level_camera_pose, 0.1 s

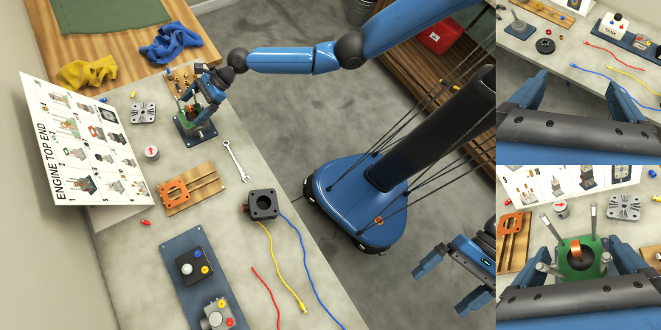R -161 749 523, -70 60 -38, -47 0 88, 94. L 437 626 -19, -54 59 -60, -74 0 67, 94. Base. Camera 853, 3 92 40, 100 -3 0
R460687381430560462453500588094 L609657245446559440426500567094 B500500500

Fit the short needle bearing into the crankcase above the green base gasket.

R462678382430560462453500588094 L609656245
